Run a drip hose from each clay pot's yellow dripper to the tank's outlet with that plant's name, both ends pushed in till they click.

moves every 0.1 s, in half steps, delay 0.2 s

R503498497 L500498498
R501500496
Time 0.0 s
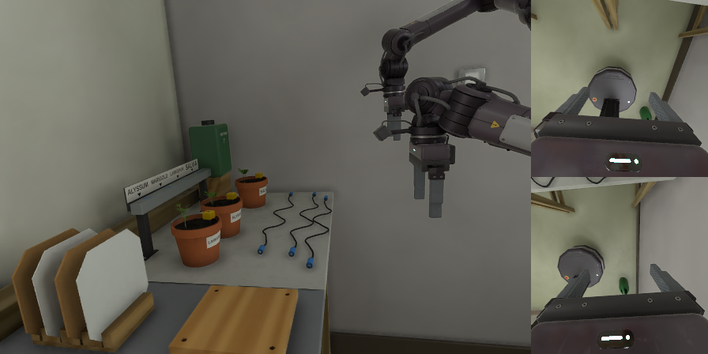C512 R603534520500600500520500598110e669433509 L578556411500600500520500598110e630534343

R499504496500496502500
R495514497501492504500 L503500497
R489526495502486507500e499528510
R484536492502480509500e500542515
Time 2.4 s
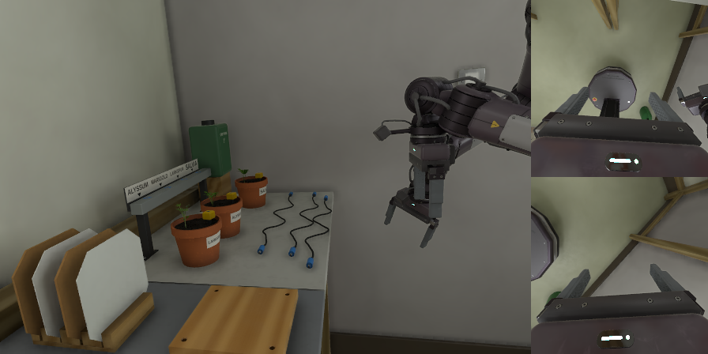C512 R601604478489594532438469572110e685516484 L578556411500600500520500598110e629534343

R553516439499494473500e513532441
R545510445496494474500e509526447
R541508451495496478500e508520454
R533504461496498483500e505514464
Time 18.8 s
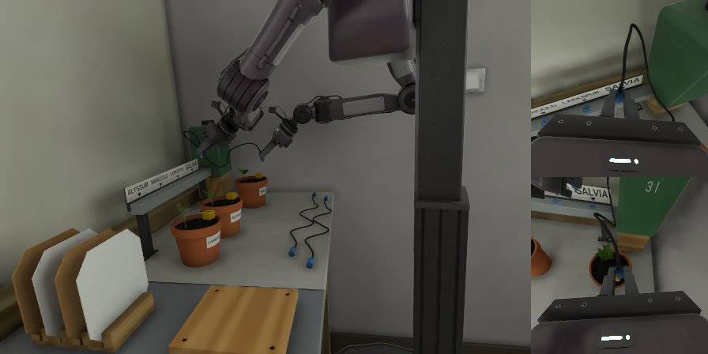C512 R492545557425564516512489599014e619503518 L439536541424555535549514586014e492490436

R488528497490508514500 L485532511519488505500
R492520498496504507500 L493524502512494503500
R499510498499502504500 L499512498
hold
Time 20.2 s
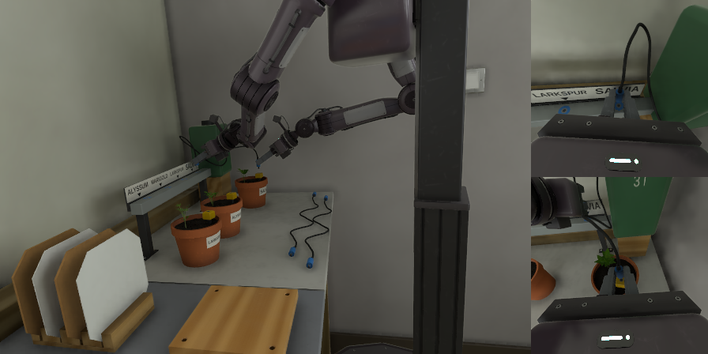C512 R489552557418554518521500598014e617503514 L435544545418546534539500592014e497490444

R500502498 L502504499
R500512498499500498500 L502512500
R500516498 L502516500
R500514498 L502516499
R500510498 L501512496
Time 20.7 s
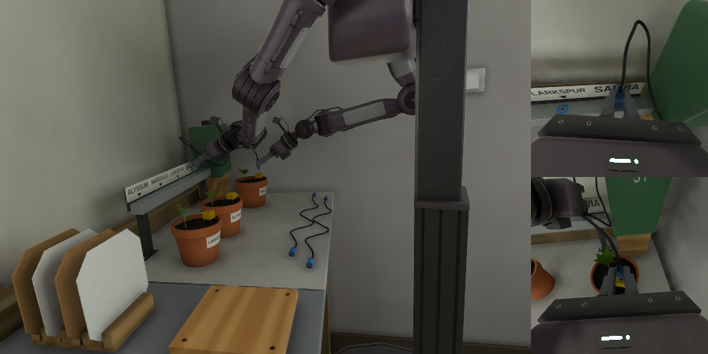C512 R489554557419556518521500598014e616504514 L435546545418546534539500592014e498491445

R502510499 L503508497
R503512497 L501508496
R505514497 L501514496
R505520497 L501520494499500498500
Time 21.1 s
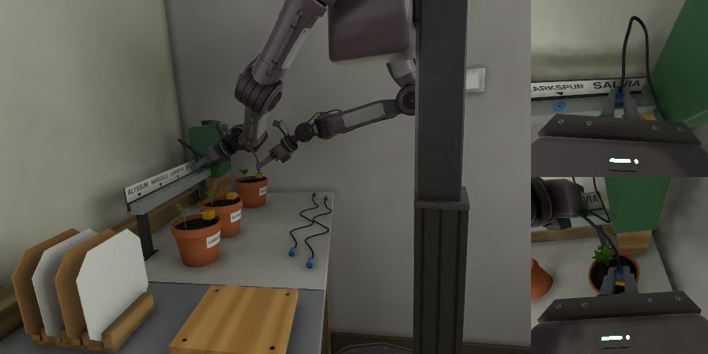C512 R489556557418555518521500598014e616504515 L435548545418545535539500592014e499491447

R507530496 L502528492
R509536496 L502536490
R512542495 L503542488
R512546495 L503544488
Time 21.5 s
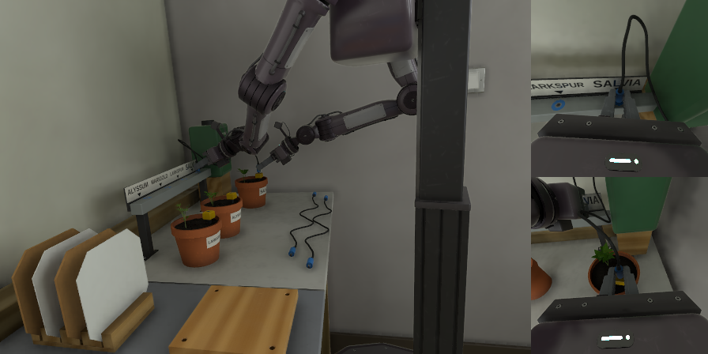C512 R489557557416551519521500598014e615504515 L435549545417543536539498592014e500491448

R512546495 L501544488
hold
L501536488492498492500
hold
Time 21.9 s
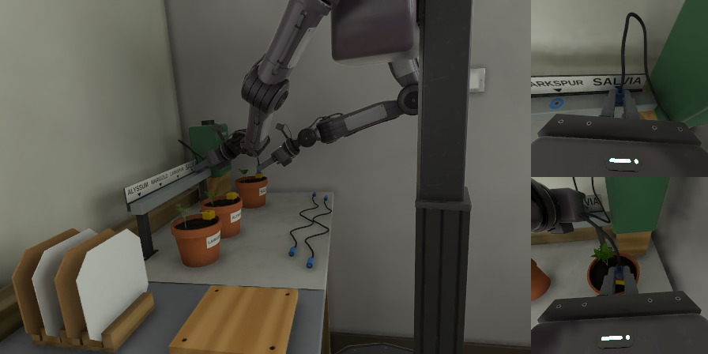C512 R489558557416550519522499598013e615504515 L435550545417542536539498592013e501491449

hold
R509526496 L502526490
R505516495 L502514492
R505508497 L503506495
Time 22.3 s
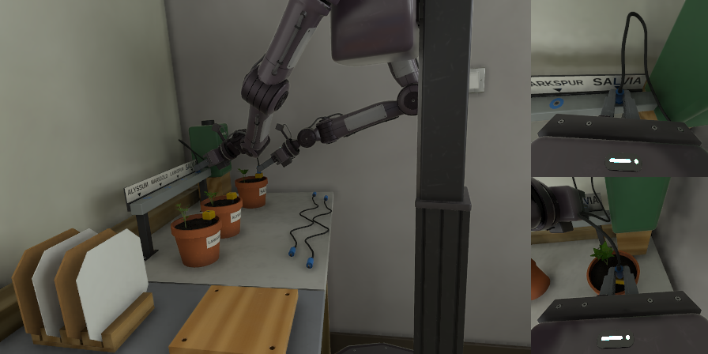C512 R489558557416552518521500598013e615504515 L435550545417543535538499592013e501491449

R503500497 L503500495
R503496497 L505496497
R503494497 L505494497
hold
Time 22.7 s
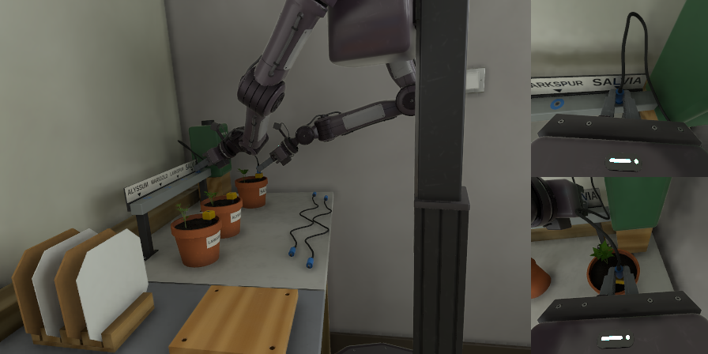C512 R489558557419555518521500598013e615504515 L435550545418546534538500592013e500492447

R503494497
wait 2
R503496497 L503496497
hold
R503496497500500500500
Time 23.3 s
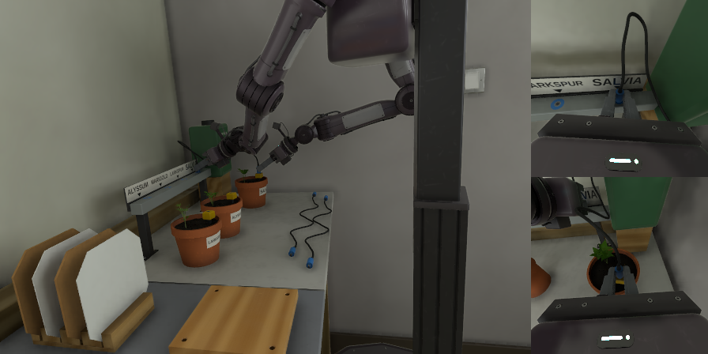C512 R489558557419556518521500598013e616504515 L435550545418546534538500592013e500491447

hold
R501496496500500500519 L503496497500500500519
hold
hold
hold
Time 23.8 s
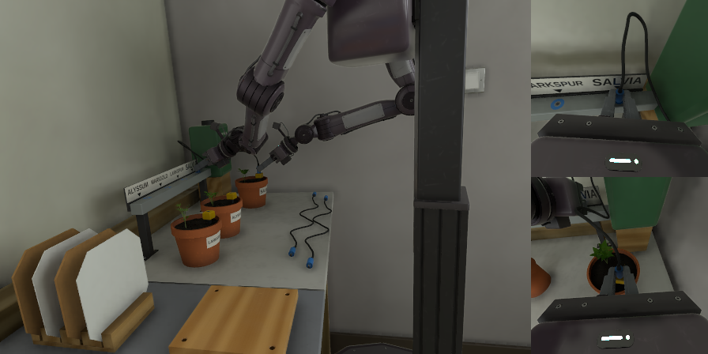C512 R489558557419556518522500598013e615504515 L435550545418546534538500592013e500491447

hold
hold
hold
hold
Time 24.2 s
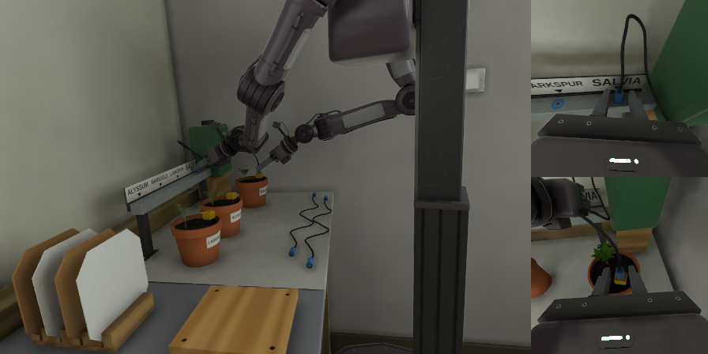C512 R489557557419556518521500598032e615504515 L435550545418546534538500592032e500491447

hold
R502500499
hold
hold
hold
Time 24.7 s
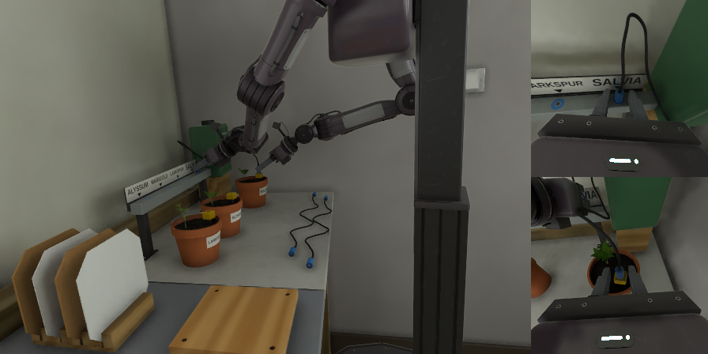C512 R489558557419556518521500598032e615504515 L435550545418546534538500592032e500491447

hold
R509490496501500502500 L515490491
R522480493 L528480487
R540472490503498497500 L541470477494502500500
R551470486508496494503 L549462469485506500500
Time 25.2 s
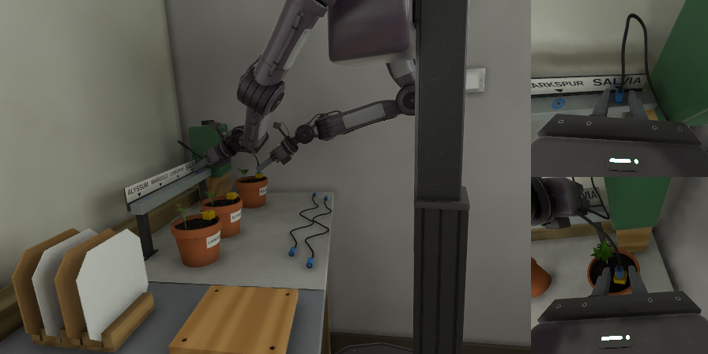C512 R491557557419555518521500598032e618503514 L437549544418546534538500592032e499492445

R553478487514492487500 L537456462477510500500
R547488487518488480500 L517454459469512500500
R537500491518486478500 L498460458465514499500
R529512493518486478500 L492468457465514499503
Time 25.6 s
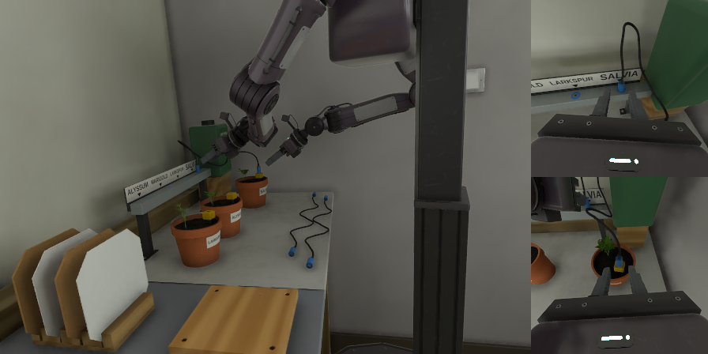C512 R501551555422560518517491598035e628498514 L446540537420551532543512589032e493491435

R524520494518486478500 L495476453468516498500
R524524496519484476504 L507486450468516496500
R523524498517484475500 L522498446468516494500
R523522500516484477500 L537508443469518492500
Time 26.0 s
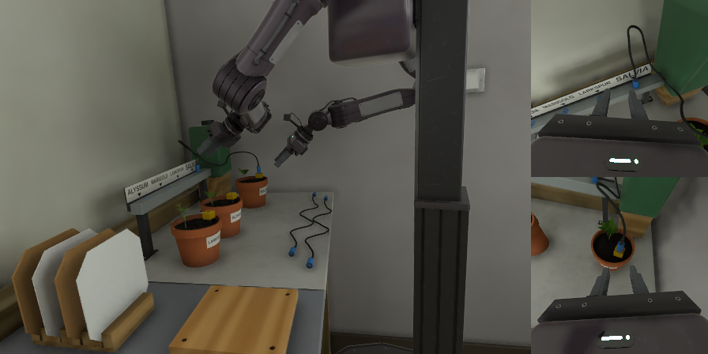C512 R508555553432570519503476597039e630497518 L445535528424560527554533577032e488489425

R523520500516484477500 L548516442469520492500
R524520502514484477500 L557524440469520490500
R524518504514484477500 L563532438470518488500
R526518504515484475504 L568536437472520489500
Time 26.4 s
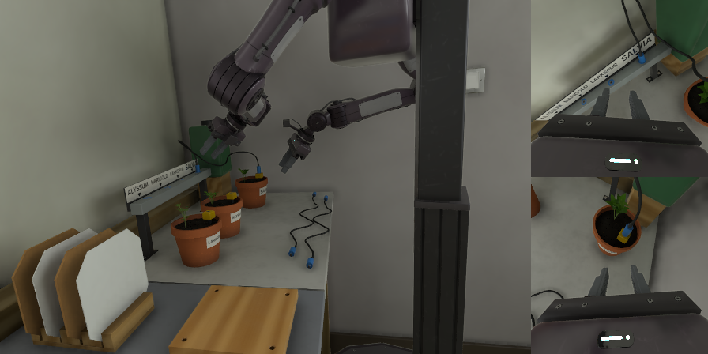C512 R512560554443579521485465593039e631497524 L454537516432570522566546559035e489490414

R525516506515484475500 L568538435471520491500
R525516506512484476500 L566538434472520489500
R527516509512484476500 L564538434472522489500
R527514509513484474500 L560538433472522489500
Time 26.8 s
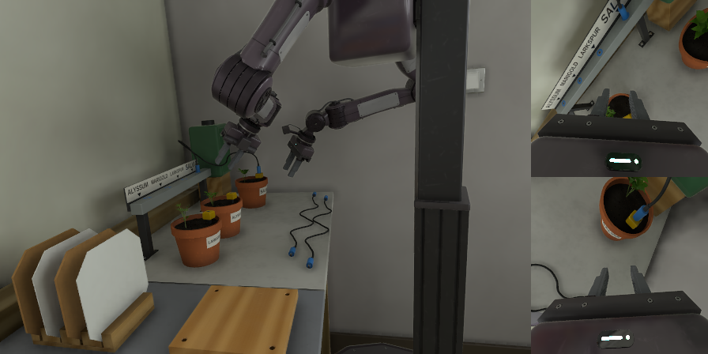C512 R518564555455586523467460586044e630496532 L468545502441579515578551537035e494491404

R526514511511484474500 L556538434474522489500
R524514512510482476500 L552536433474522489500
R524514510510482476500 L548534432472522489500
R526512513511484474500 L546532431472522487500
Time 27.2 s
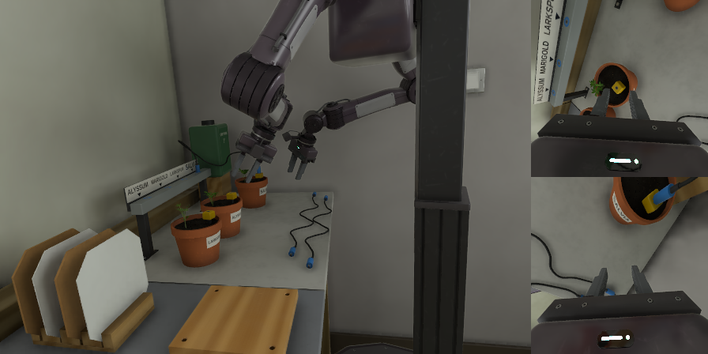C512 R523567558469591526449461577043e628496539 L481554487450586507586549512035e499492394

R526510513511484474500 L545532429474522487500
R525508515509484473500 L545528427474522489500
R527506517509482473500 L545526427474522487500
R527502517508482475500 L545526427474522487500
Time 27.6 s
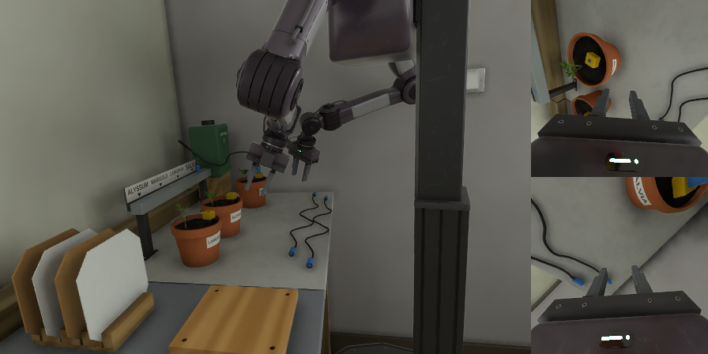C512 R529570561484594531432467566043e624495546 L491561472459591497590541487035e506491385

R527500517508484475500 L545526427472522487500
R527502517507484473500 L543524430472522487500
R526506519507482473500 L540528434474520487500
R525512517506482475500 L536532439474520487500
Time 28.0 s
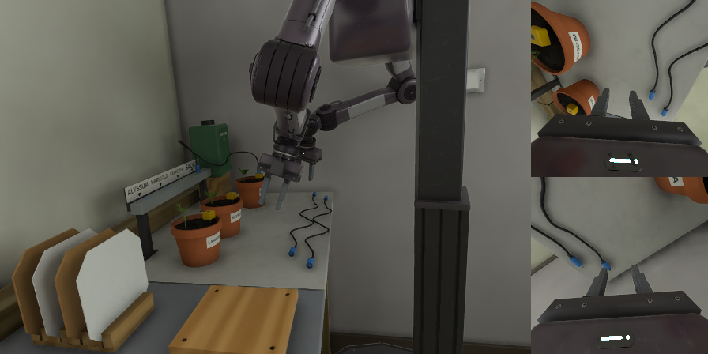C512 R534571565498593536419478554043e622495549 L501567456466593485590526464035e513490377

R521522514504484474500 L532536448472520487500
R518530511504484474500 L527540459474518489500
R511532505503488482500 L517538475479514493500
R507526504501494488500 L507530487485510494500
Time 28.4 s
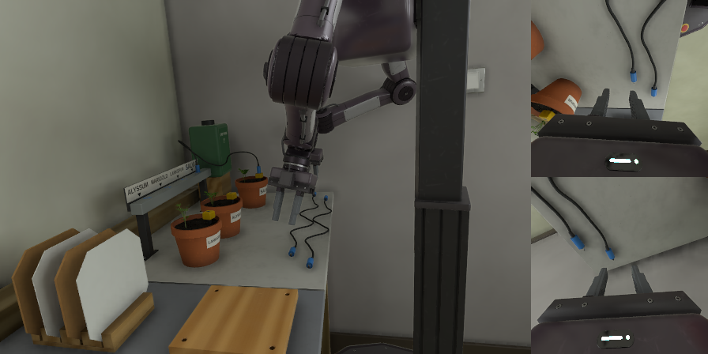C512 R539575569512591540410493542043e617496553 L508574444472591471584509447035e517491377

R504514499 L503516495491504496500
R502502499500498498500 L502504499
hold
R500498498
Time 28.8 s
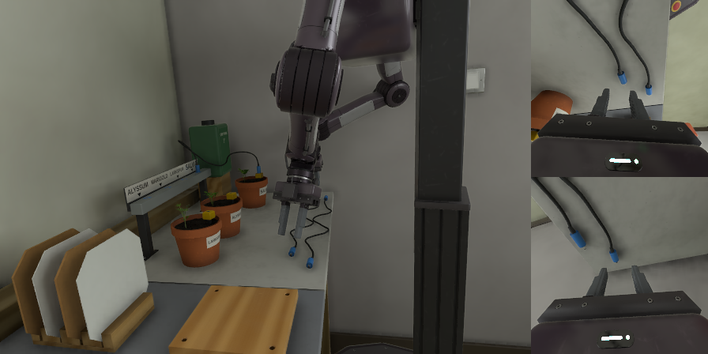C512 R540580570517589542407500538043e614496553 L509580441474589463581500441035e519493379

R500502498 L502502499
R500520500 L500518500
R500536500 L500536502
R500540500 L500542502
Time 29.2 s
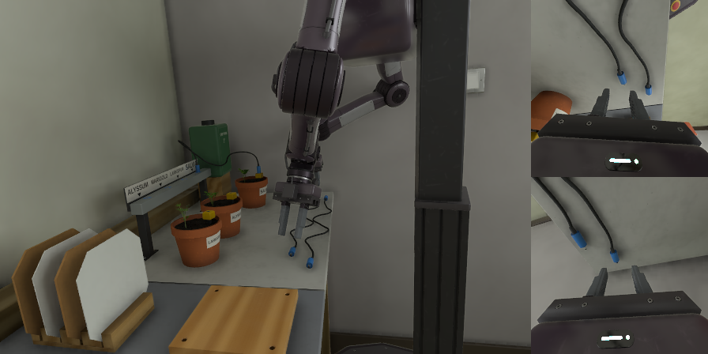C512 R540580569517589542407500537043e613496554 L510580441474589463581500441035e519494380

R502536500 L502536500
R502526499 L502526499
R503516497 L502516499
R500506498
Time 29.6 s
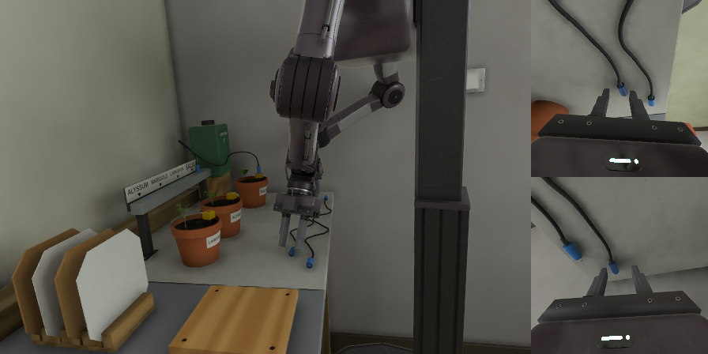C512 R540589570518589542407501537043e610497554 L509589442474589463581500442035e518496384

L500502498
hold
R500500498500500500460 L500500500500500500465
R500500498500500500460
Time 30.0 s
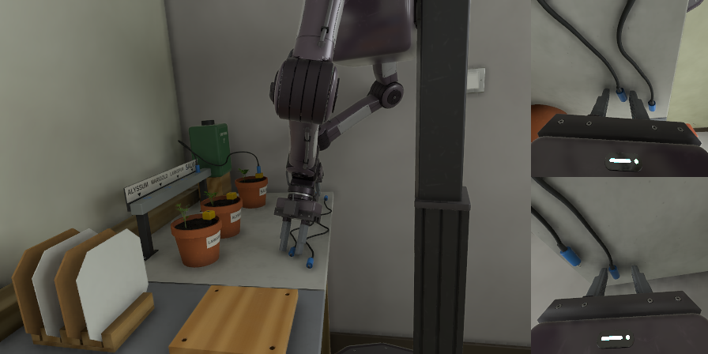C512 R540590570517589542407500537043e609497554 L509590442474589463581500441035e518496384

R500500498500500500460
R500500498500500500460
hold
hold
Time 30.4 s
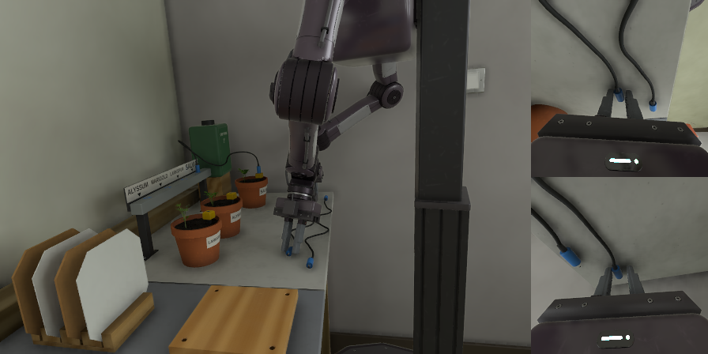C512 R540590570517589542407500537015e609497555 L509590442474589463581500442015e518496384

hold
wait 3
R502490499500502502500 L502486499504498501500
R499476496499504506500 L500470500507494504500
R490456489498508514500 L490450506513488505500
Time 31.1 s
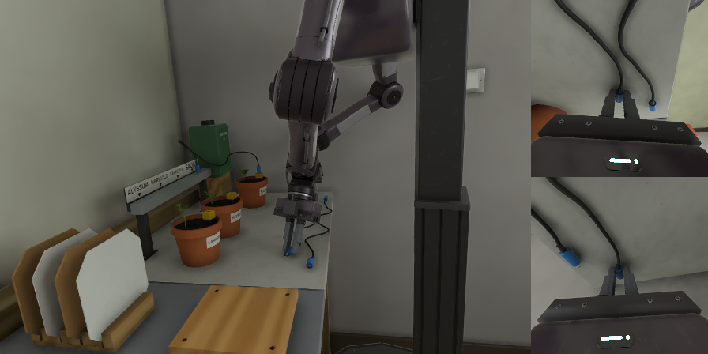C512 R540590570517589542407500538014e610497554 L509590442474589463581500442014e518495383

R483446479499512518500 L482434514518482509500
R471450468496516522500 L472434520524478510500
R459462457494518525500 L461440525526476511500
R451476448493518527500 L454448527526476513500
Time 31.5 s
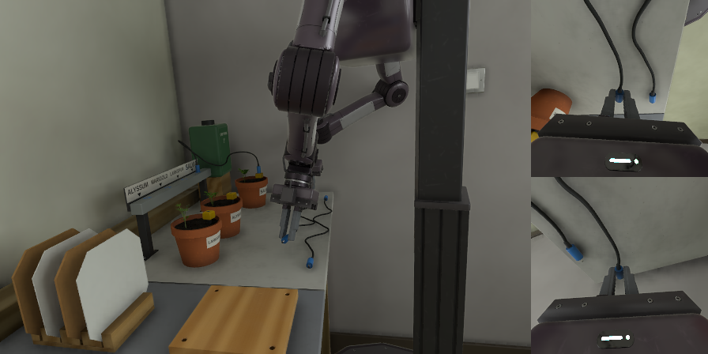C512 R537581566510591540411490544014e615496553 L507578444473592471587511451014e517491376

R448484443493516527500 L451456529526476513500
R447488441491516527500 L448458532528476513500
R449488442489516526500 L447460530528478513500
R451488440489516526500 L447460528526478513500
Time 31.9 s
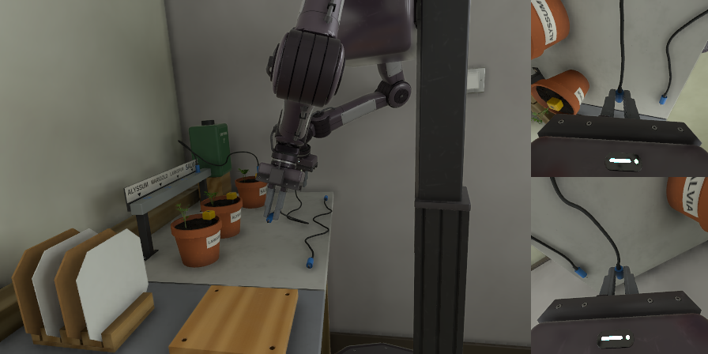C512 R526576555496594534421476557014e613498551 L496567450468594484592526472014e518488373

R451484440487516526500 L448458526526476513500
R453480443487516526500e489514479 L448458524528476513500
R454478445487516526500e488512481 L447458524528476513500
R456476445487516526500 L448458520526478513500
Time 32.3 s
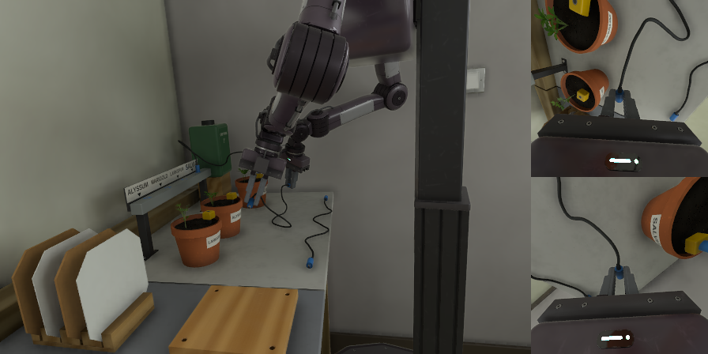C512 R515573542482595527435468569014e610500547 L484558457461592497592539496014e519487371

R456474447485514525500 L449460520526478513500
R458474448485514525500 L448464518528476513500
R458474448485516525500 L446464517528476513500
R457472450485516525500 L445468513526478511500
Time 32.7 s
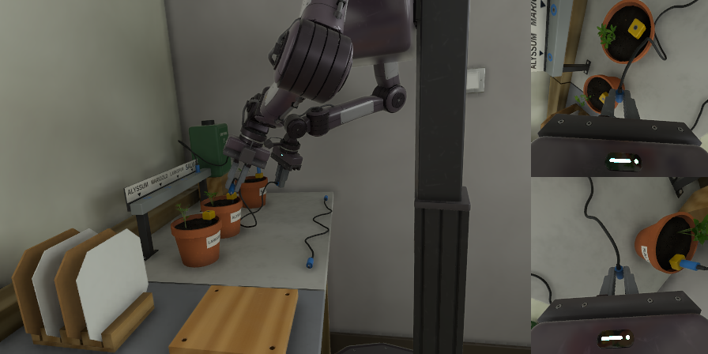C512 R505568530467592520450464579014e608502544 L472549461452587508587546520014e519487371

R459472450485514525500 L445472513528478511500
R461474449485514525500 L446476511528476511500
R461474451485516525500 L444478510528476511500
R460472453485516525500 L444482508528478511500
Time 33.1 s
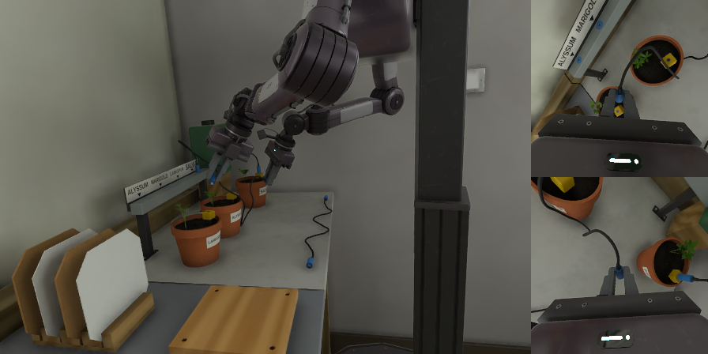C512 R495562519452586515467466588014e604504541 L459543464443580516577546545014e521489372

R462472453485514525500 L443486506526478511500
R466474454486514523500 L444486502526478511500
R468472455486514523500 L446484503528478511500
R470468455485516525500 L447486499529478509500
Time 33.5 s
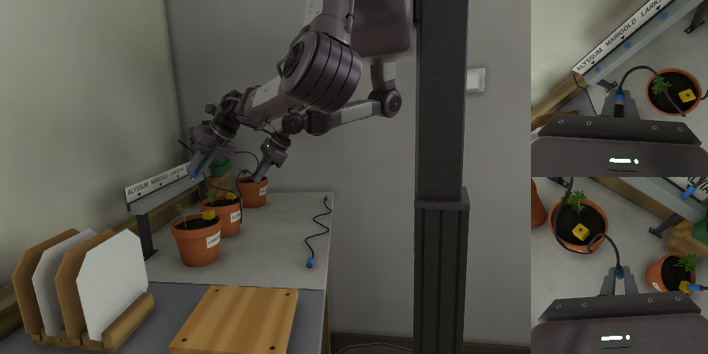C512 R486556508438578512483472594014e600506535 L446540466433572521563540566014e523492375

R472468456485516525500 L445486496529476509500
R474470458485516525500 L448488495529478509500
R475472459485516525500 L450488495528478511500
R476478463485516525500 L452494494528478511500
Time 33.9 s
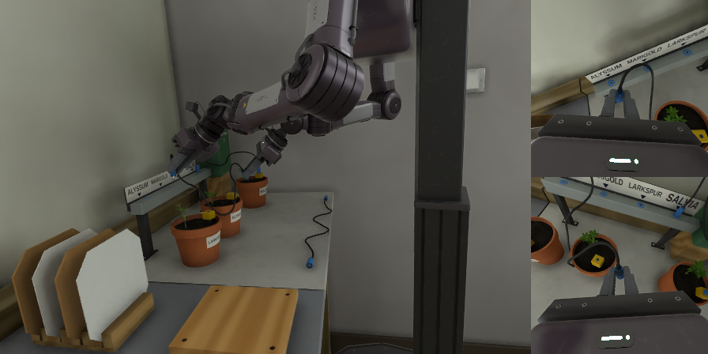C512 R478549497425565512501483598014e598508527 L432537465424561523546525585014e525495380

R477490469487516526500 L454504494529478509500
R479508478488516524500 L458520495527478509500
R481524485489514520500 L466532497525480508500
R487526493492510515500 L479530501517486506500
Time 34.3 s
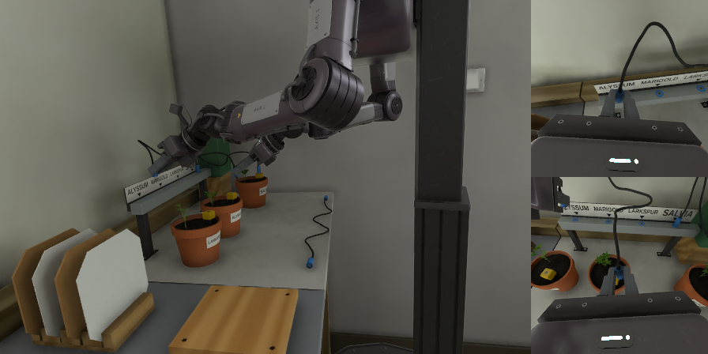C512 R473546490417553516514493599014e595508519 L422537464417551522531510595014e526500387

R494520499496506509500 L491522502510492502500
L500510502506496501500
L502502499
R504498501
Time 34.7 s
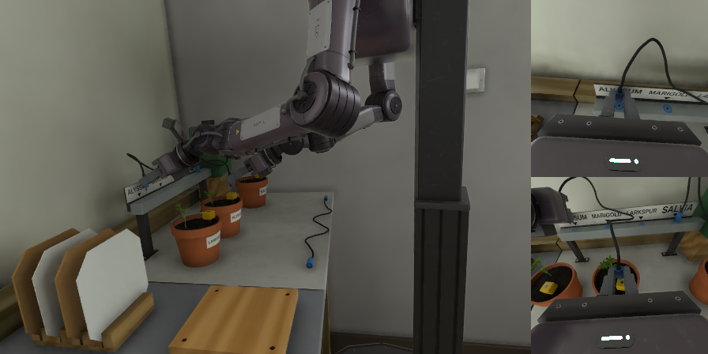C512 R470552489413546519522500598014e593508515 L417544464413546519521500598014e527502392

hold
R502500500
hold
L503498503
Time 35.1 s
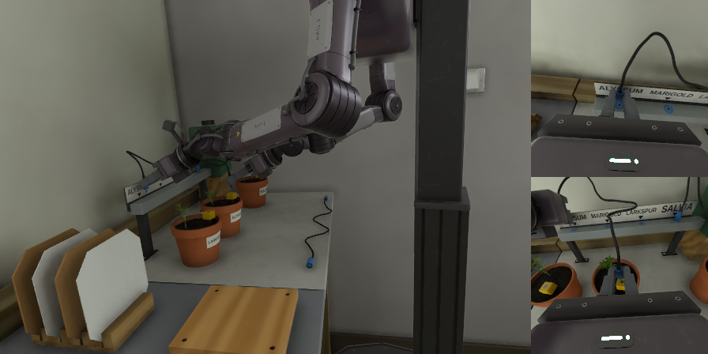C512 R470552489413546519521500598014e593508515 L417544463413545519521499598014e527502392

L503498505
hold
hold
hold
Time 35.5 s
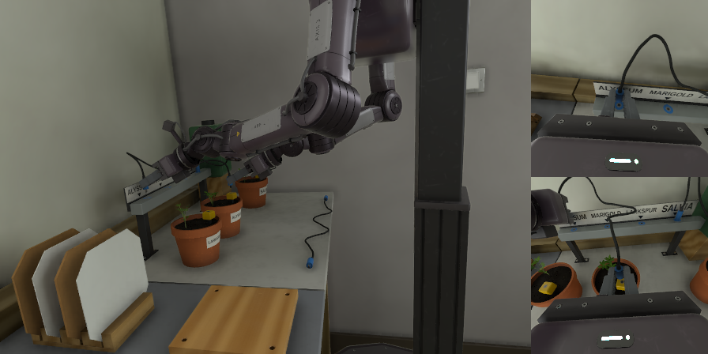C512 R470552489413546519521500598014e593508515 L417544464413545519521499598014e527502392

hold
hold
hold
R503508503 L504506501
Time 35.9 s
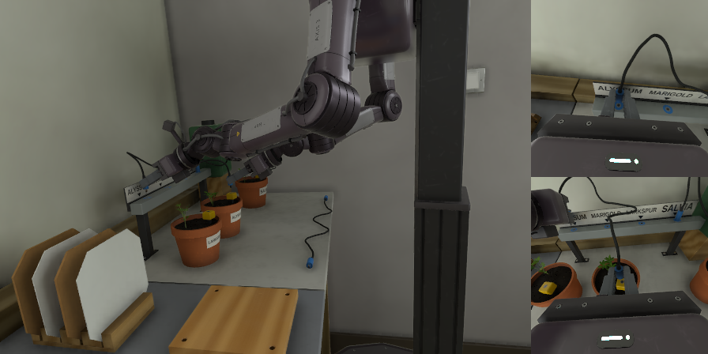C512 R470552489413546519521500598014e593508515 L417544464413545519521499598014e527502392

R503516505 L503514503498500501500
R503516505 L501516504
R503512503 L501512502
R502510500 L504510501
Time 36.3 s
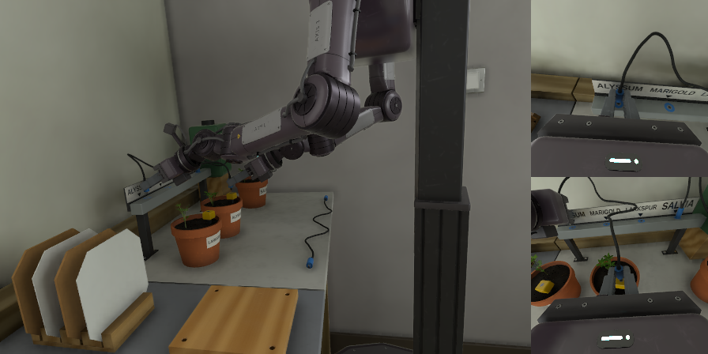C512 R470555490413546519521500598014e593508515 L417547464413545519521501598014e527503393

R502510500 L504510499
R504510501 L504510499
R506516501 L504516499
R508524502499500498500 L505524497
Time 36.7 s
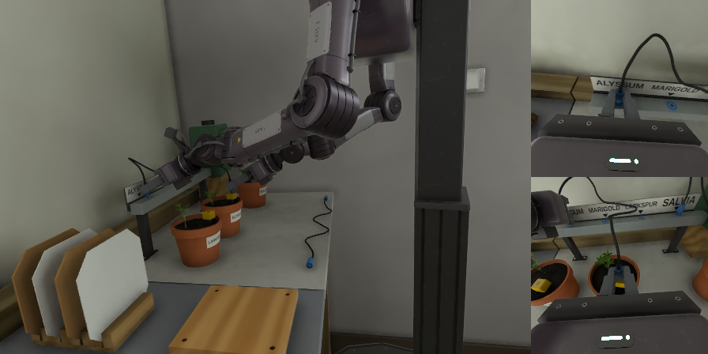C512 R470556490413545519522500598014e593508515 L417548464412544519521500598014e527503394

R509532504 L507532496
R512538503 L510538494
R514542503 L510544494
R514544503 L510542494
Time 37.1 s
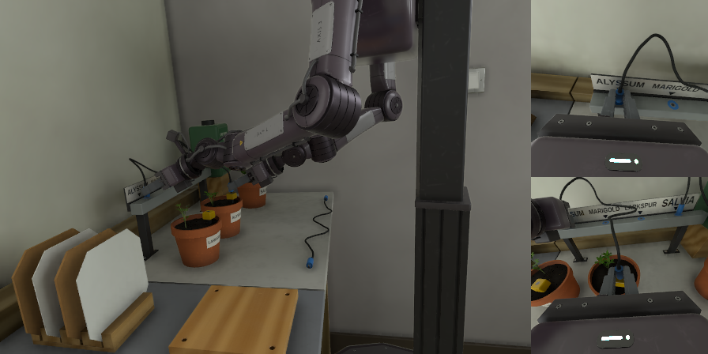C512 R470557490411541519522502598014e592508515 L417550464411541520521500598014e527503395

hold
hold
hold
hold
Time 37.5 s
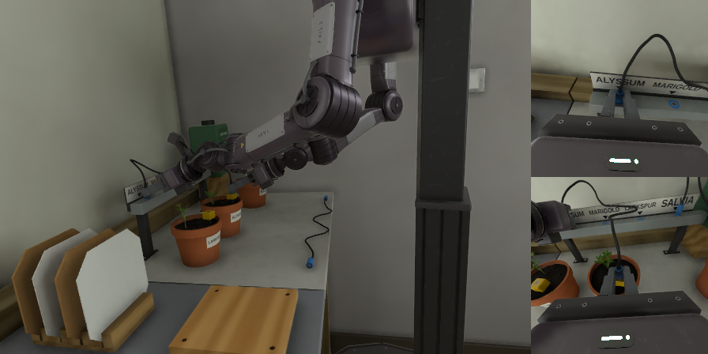C512 R470558490410540519522502598013e592508515 L417550464411540520521499598013e527503395

hold
R510524502 L507526496
R508514502 L507516498
R506506501 L507506498
R506500501 L504498499
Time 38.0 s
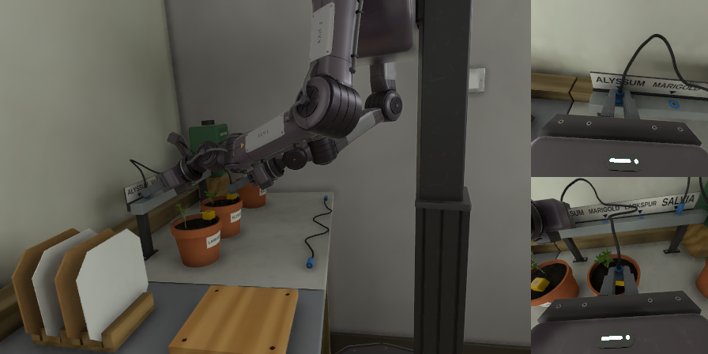C512 R470558490411542519521501598013e592508515 L417550464411542519521500598013e527503395

R506496501 L504496499
R504494501 L504492499
hold
L506492500500500500500
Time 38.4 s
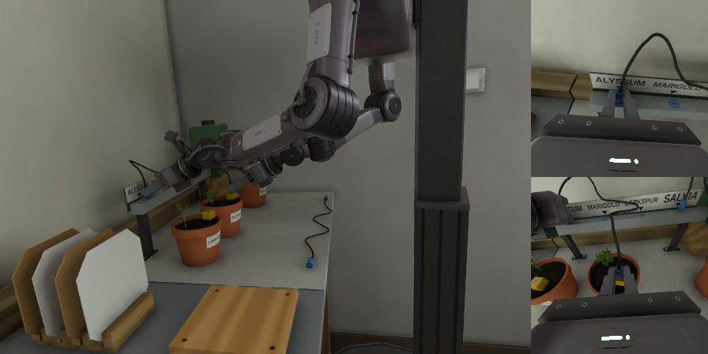C512 R470558490413546519521500598013e593509515 L417550464413545519521500598013e527503394

hold
hold
R504498501500500500500 L506496501
hold
hold
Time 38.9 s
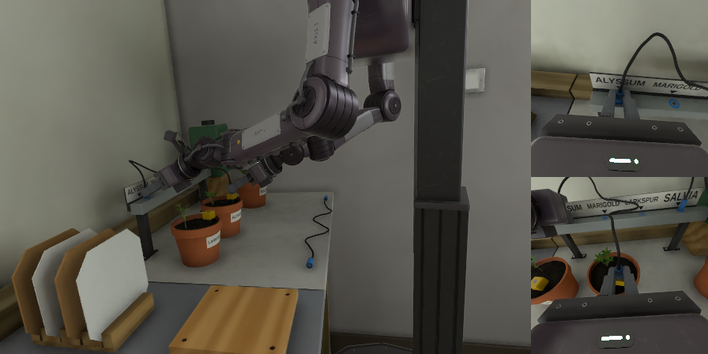C512 R470558490414547519521500598013e593508515 L417550464413546519522500598013e527503394

hold
L504498501
hold
hold
hold
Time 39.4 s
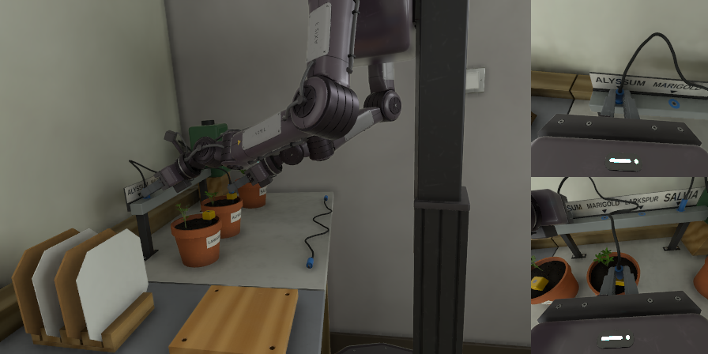C512 R470558490414547519521500598013e593508515 L417550464413545519521500598013e527503394

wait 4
R502498500500500500519 L502498500500500500519
hold
hold
hold
R504500501
hold
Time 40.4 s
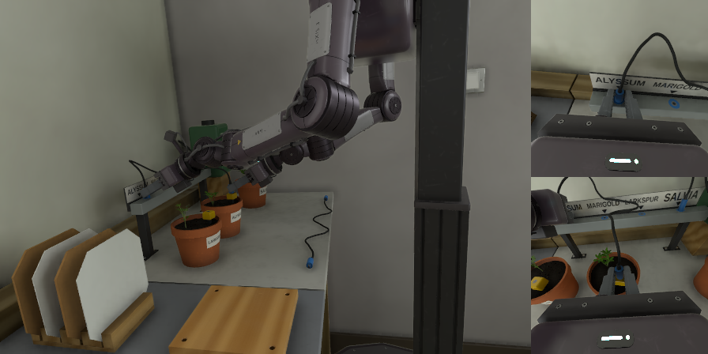C512 R470558490414547519521500598030e592508515 L417550464413545519521500598032e527503395

hold
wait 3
R505500503500500502500
hold
R503498503501500502500
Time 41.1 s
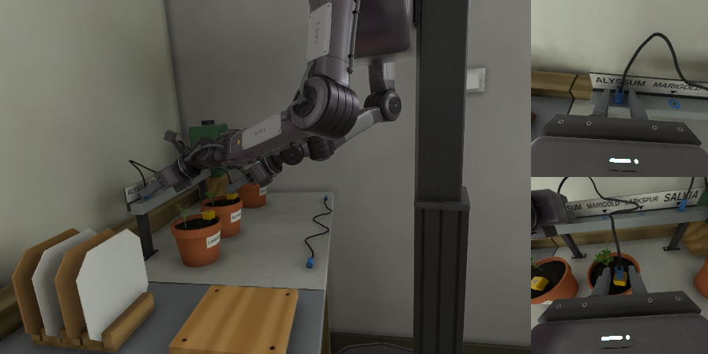C512 R470558490413546519521500598032e593508515 L417550464413545519521500598032e527503395

hold
hold
R513492497 L517488498
R528484495 L533480494
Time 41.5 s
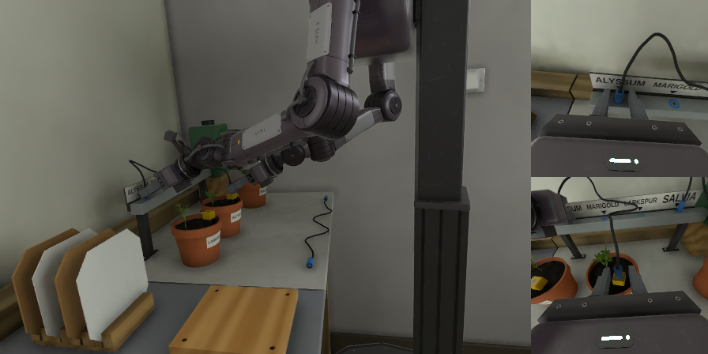C512 R470558490413546519521500598032e593508515 L417550464413545519521500598032e527503395

R546476491501498496500 L550474490494504499500
R558474490502494492500 L565472490489510495500
R561484497506490485500 L570482491482516491500
R558496507510486478500 L570494493476518488500
